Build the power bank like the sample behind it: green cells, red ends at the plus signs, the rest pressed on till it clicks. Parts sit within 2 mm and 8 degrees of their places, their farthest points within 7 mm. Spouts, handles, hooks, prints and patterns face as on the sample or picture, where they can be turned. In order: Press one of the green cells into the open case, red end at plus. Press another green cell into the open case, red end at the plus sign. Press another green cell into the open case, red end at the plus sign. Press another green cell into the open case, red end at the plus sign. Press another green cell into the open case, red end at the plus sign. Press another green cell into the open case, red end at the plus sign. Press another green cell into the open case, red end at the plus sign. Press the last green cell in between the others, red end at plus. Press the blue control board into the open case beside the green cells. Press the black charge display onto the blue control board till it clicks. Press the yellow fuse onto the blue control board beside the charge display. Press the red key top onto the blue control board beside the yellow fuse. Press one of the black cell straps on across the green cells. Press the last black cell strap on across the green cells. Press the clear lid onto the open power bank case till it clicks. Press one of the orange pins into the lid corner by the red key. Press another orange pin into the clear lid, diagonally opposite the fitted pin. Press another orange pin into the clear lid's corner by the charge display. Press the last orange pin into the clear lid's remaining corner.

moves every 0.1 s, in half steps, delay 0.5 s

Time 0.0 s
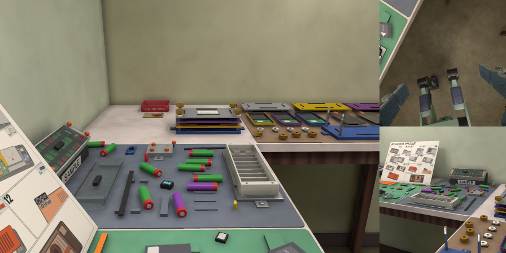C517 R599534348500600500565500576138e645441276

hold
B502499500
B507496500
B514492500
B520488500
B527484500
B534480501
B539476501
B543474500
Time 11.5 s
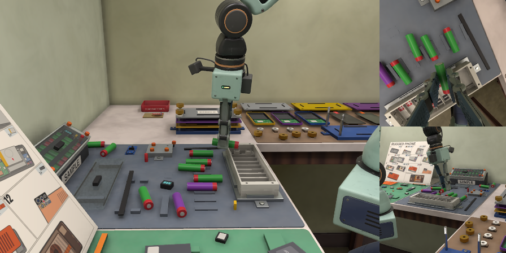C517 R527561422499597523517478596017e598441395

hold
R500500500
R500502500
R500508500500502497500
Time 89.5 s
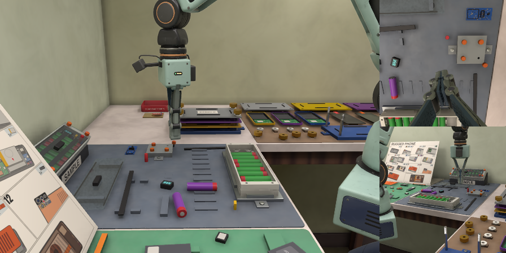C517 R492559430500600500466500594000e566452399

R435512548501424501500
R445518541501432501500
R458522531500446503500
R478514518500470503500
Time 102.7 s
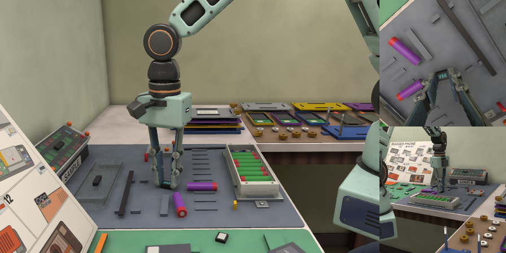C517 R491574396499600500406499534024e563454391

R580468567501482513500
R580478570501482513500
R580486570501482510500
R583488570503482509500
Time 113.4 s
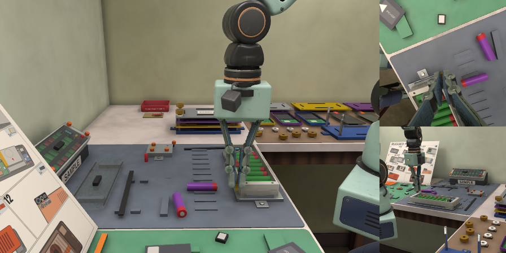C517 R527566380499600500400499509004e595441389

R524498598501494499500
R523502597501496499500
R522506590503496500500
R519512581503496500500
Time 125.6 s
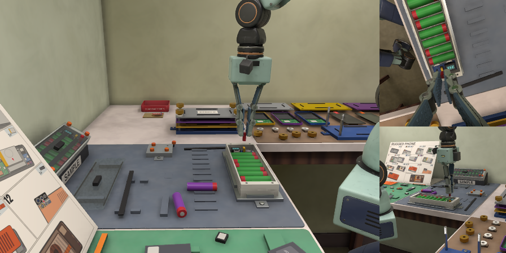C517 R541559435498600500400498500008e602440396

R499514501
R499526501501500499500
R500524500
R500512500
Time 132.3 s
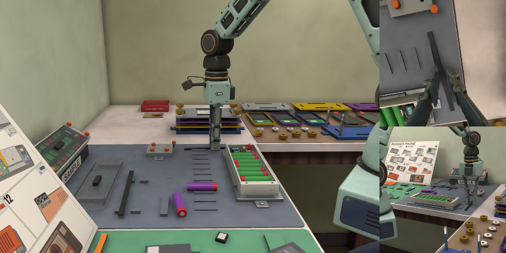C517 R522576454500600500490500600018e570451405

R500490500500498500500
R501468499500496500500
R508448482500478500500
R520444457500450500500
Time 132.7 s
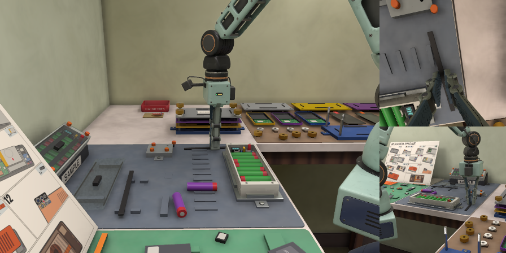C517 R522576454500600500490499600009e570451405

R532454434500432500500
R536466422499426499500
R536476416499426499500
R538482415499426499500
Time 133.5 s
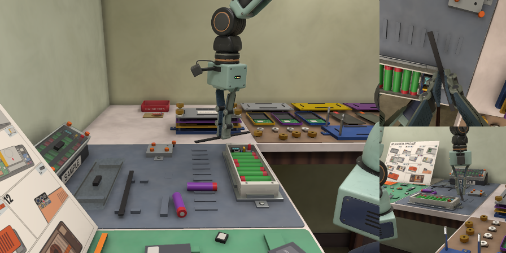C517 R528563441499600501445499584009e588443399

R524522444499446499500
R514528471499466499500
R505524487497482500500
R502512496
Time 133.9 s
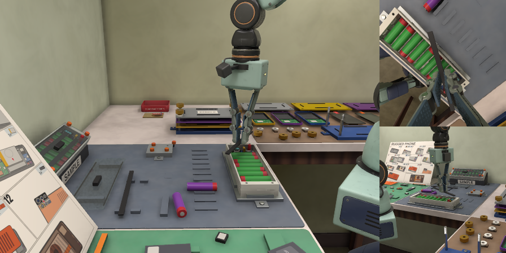C517 R535560424499600501412499547009e604440394

hold
hold
R500506500
R500512500
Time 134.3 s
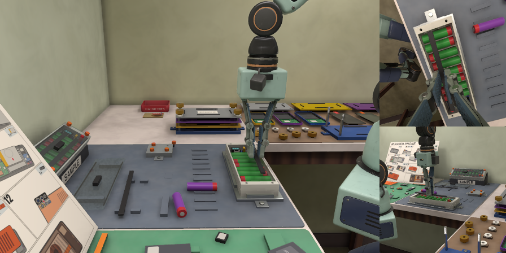C517 R542564410500600501400500501009e609440392

R500512500
R500508500
R500504500
hold
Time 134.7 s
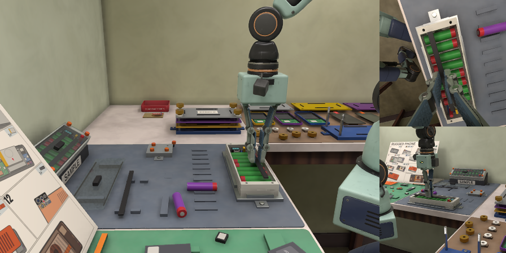C517 R542566409499600500400499498009e608440392

hold
R500500500500502500510
R500500500500502500505
hold
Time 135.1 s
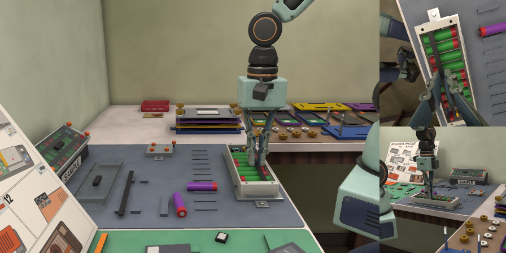C517 R542568409500600500400500498009e606440392

hold
R500498500
R500492500
R500490500
hold
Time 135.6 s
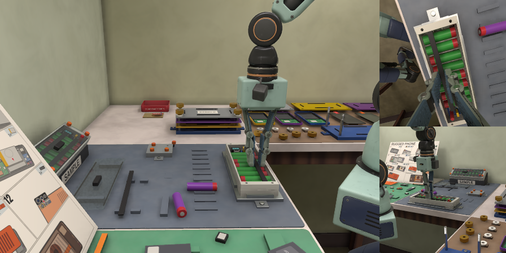C517 R542568409500600500400500499014e606440392

hold
hold
R500500500500500500486
hold
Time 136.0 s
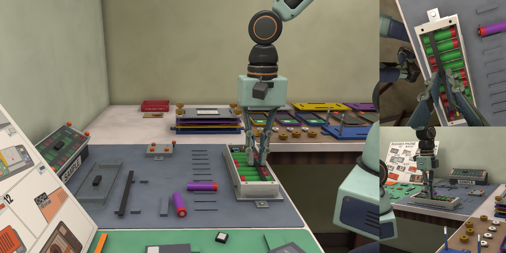C517 R542567409500600500400500499014e607440392

hold
hold
hold
hold
R500506500
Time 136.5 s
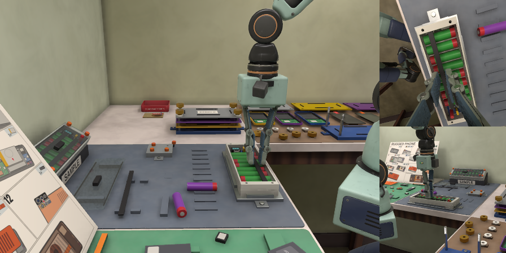C517 R542567409500600500400500499012e607440392

R501516501500498500500
R501522501
R501528501
R501526501
R500516500
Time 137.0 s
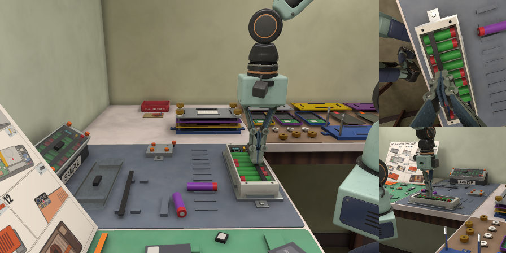C517 R542567409500600500400500499000e607440392

R499510501
hold
hold
R499492501
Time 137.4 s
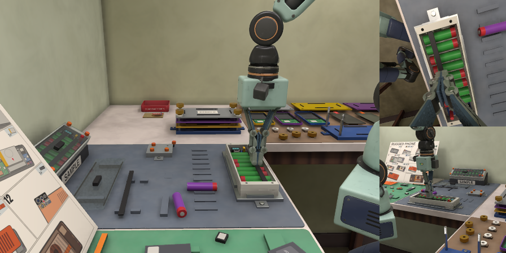C517 R542568409499600500400499498000e606440393

R490476498
R462468489501498501500
R428470480
R407480475
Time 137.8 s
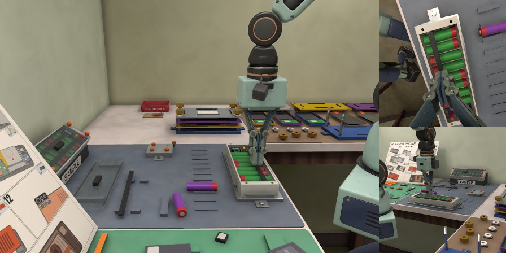C517 R542568409500600500400500498000e606440392

R399486472499498499500
R396492472500496500500e415516492
R396496472e418520486
R396498472499498501500
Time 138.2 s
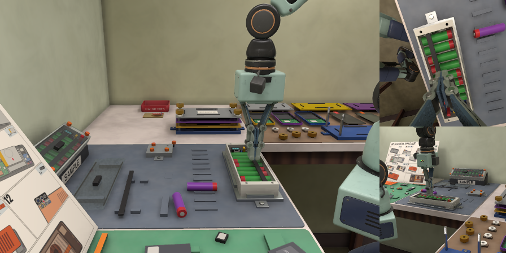C517 R539564408499600500400499498000e607440392

R396500472499498501500
R396502472500496503500
R398504470
R397510473500498503500
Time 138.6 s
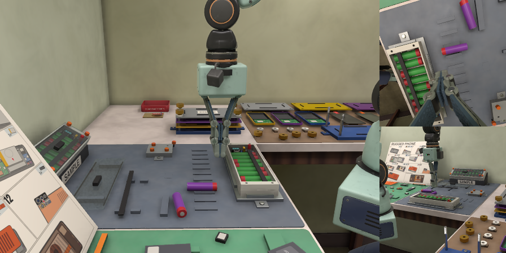C517 R520560403500600500400500496000e590442392

R402516475499498501500
R423522479
R449524487500498503500
R476514492
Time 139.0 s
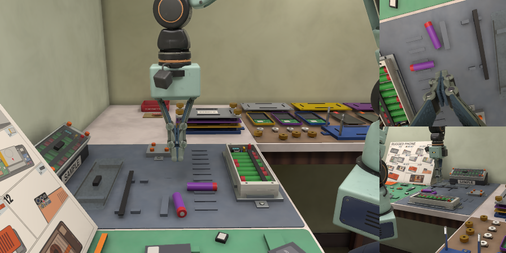C517 R494560396500600500400500494000e571449389

hold
hold
hold
R499508496500500500518
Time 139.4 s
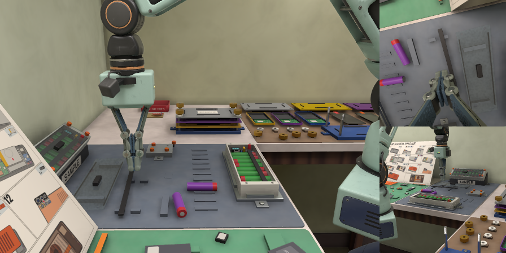C517 R474563390501600500400501492000e555460388

R500516492
R500524489
R500528489
R502530493e492506488
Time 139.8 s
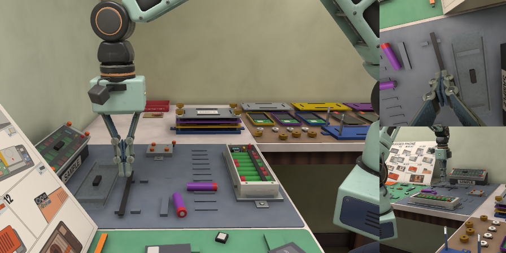C517 R471565389500600500400500492000e552462387

R503526497e493506490
R501520499
R499514501
hold
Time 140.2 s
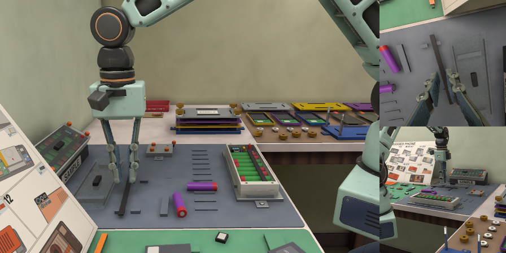C517 R471568387500600500400500492018e551463387

R500502500
hold
hold
R501500501500500500482
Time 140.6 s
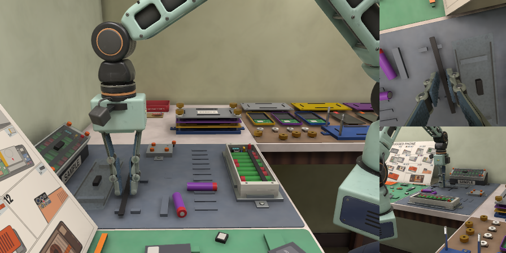C517 R471574386500600500400500492018e550465385

hold
R500500500
hold
hold
hold
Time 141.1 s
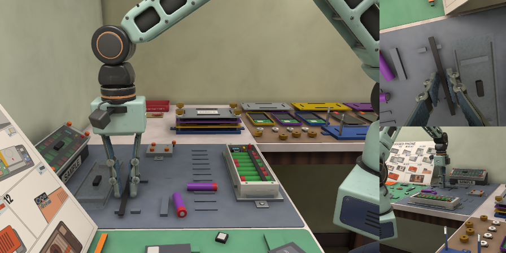C517 R471575386500600500400500492018e549465385

R500490500
R501472501
R521460508
R552458517500502500500
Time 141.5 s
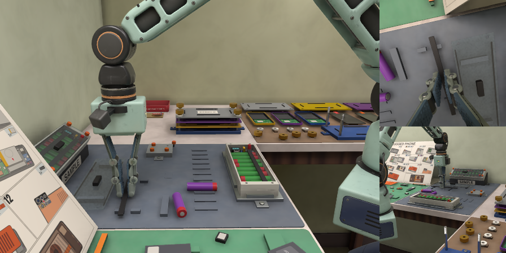C517 R471575386500600500400500492009e549465385

R581464525
R594474529500504500500
R598482531
R600484530500502497500
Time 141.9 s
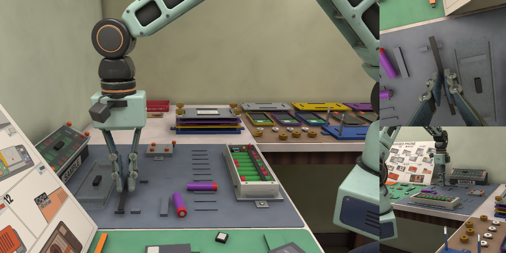C517 R471571387499600500400499492009e550464386

R601488531500502497500
R601492531500502497500
R601494531500502497500
R600496532500504497500
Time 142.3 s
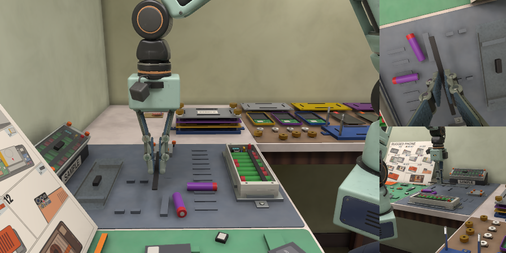C517 R489564392498600500400498494009e565453388

R594502529
R587508528
R566516520501502499500
R538524511
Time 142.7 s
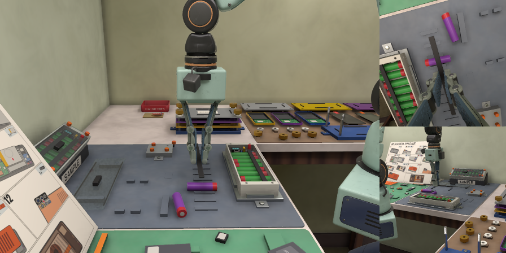C517 R512562399499600500400499495009e583444391

R515522505
R504512502
hold
hold
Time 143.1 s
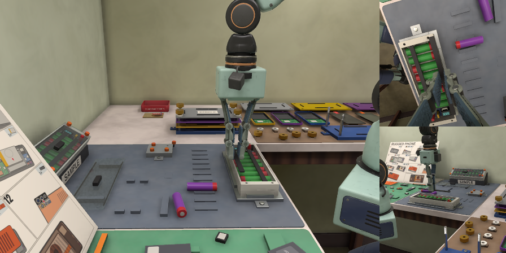C517 R531563406499600500400499497009e600440392

hold
hold
R500506500
R500510500500502500500
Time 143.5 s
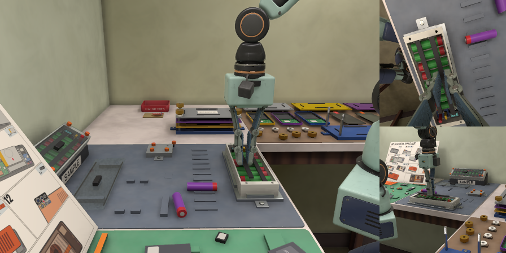C517 R535566407499600500400499498009e602440392

R500512500
R500508500
R500504500
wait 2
R500500500500500500510
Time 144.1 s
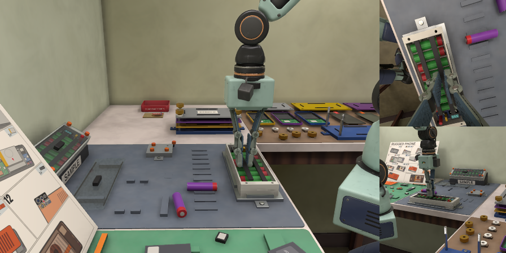C517 R535568407500600500400500499009e601440392

R500500500500500500505
hold
hold
R500500500
R500494500
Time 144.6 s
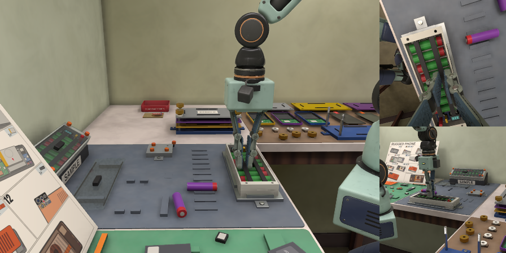C517 R535569407499600500400499499009e600441393

R500488500
hold
hold
hold
R500500500500500500486
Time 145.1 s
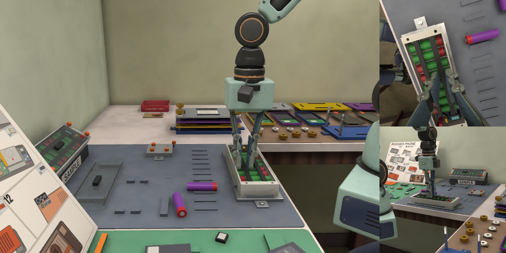C517 R535568407500600500400500499014e600441393

hold
hold
hold
R500500506
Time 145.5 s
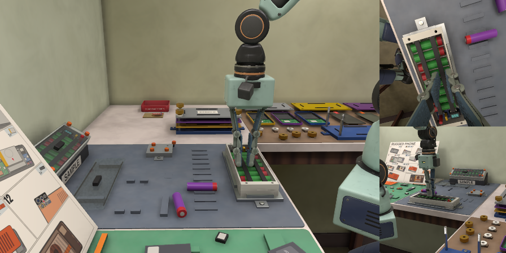C517 R535567407499600500400499499014e601440392

R500502514
R498508516500498500500
R500514508
R500518503500500500500
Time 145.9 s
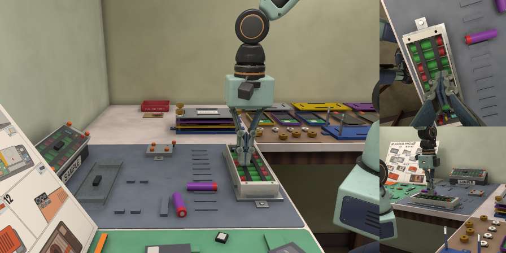C517 R535567407499600500400499499000e601440392

R501526501
hold
R501516501
R501512501
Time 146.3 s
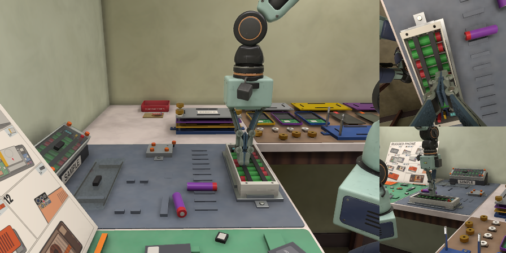C517 R535568409499600500400499498000e600441393

hold
hold
R501522501
R501530501
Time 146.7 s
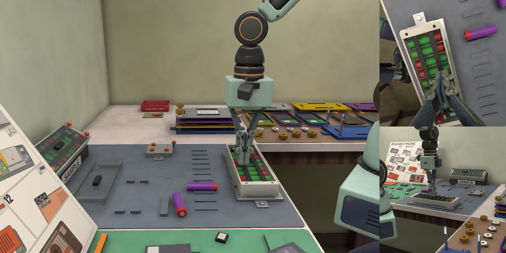C517 R535568409499600500400499498000e599440393

R501534501
R501538501
hold
R500534503
R500524503
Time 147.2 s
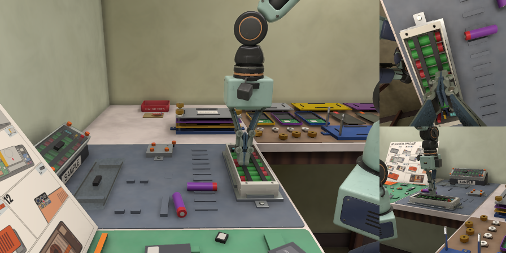C517 R535568409499600500400499498000e600441393

R500512503
R500510503
hold
hold
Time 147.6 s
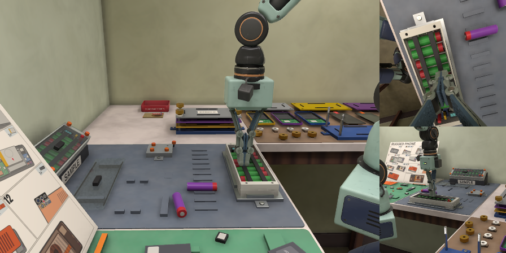C517 R535568409499600500400499498000e599441393

R499492501
R492478500
R465468495
R435470490
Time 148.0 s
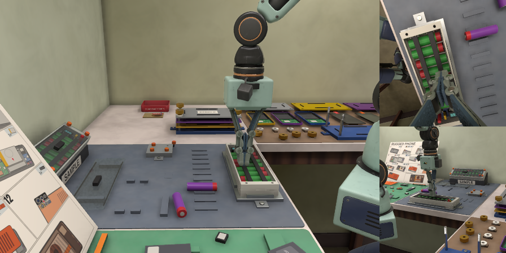C517 R535568409499600500400499498000e600441393

R411478485
R401484483
R399488483500498500500e421520489
R399490483
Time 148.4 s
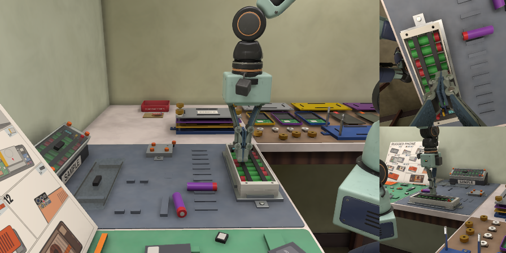C517 R533565409499600500400499498000e601441393

R397492482
R399496486
R399498483
R399498483
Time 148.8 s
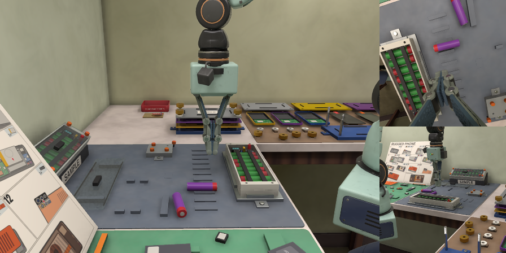C517 R513560406500600500400500498000e589443393

R397500484
R397504484
R397506484500498503500
R404510486
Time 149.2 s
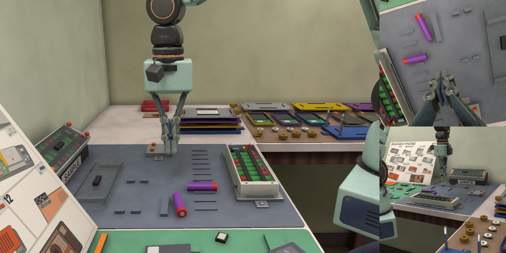C517 R493558402501600500400501497000e571449391

R425516488
R448520491
R472512496
hold
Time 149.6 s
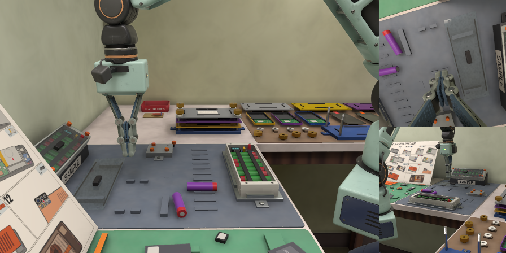C517 R468558398501600500400501497000e554461390

hold
hold
R500510500500500500521
R500518500
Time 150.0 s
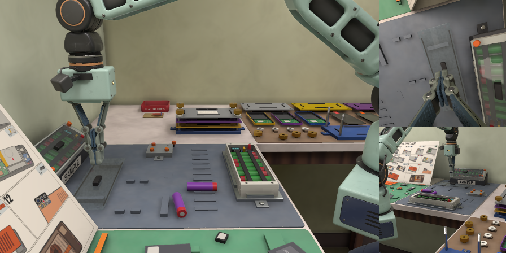C517 R454562395500600500400500496000e540475390

R500528500
R500534500
R500534500
R500530500e496508493
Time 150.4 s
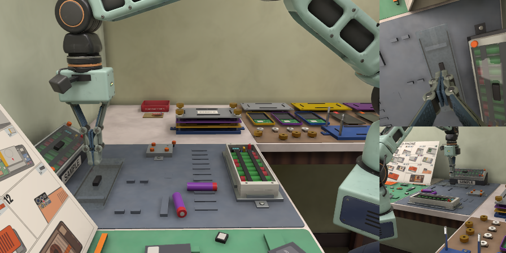C517 R453562395499600500400499496000e540475390

R501524501
R500518500
hold
hold
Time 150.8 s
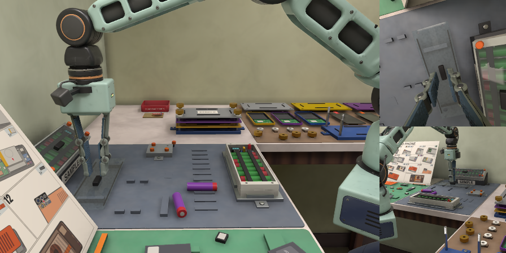C517 R453569395500600500400500496021e539477390

R500506500500498500490
R500506500500498500490
R500506500500500500490
R500504500500500500484
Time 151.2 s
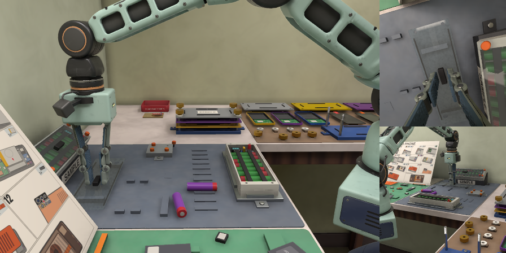C517 R453573395499600500400499496021e538478389

R500504500
hold
R500494500
R503478500
R520462503
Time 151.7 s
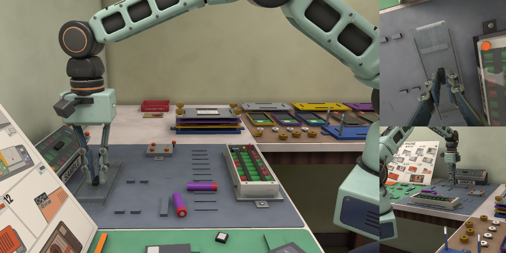C517 R453573395499600500400499496012e538478389

R552460509500502500500
R579466514
R593474514
R597480515
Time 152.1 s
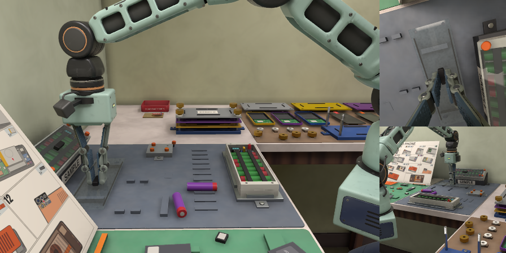C517 R453573395499600500400499496011e538478389

R600484516
R600488516
R600490516
R597490515500502497500
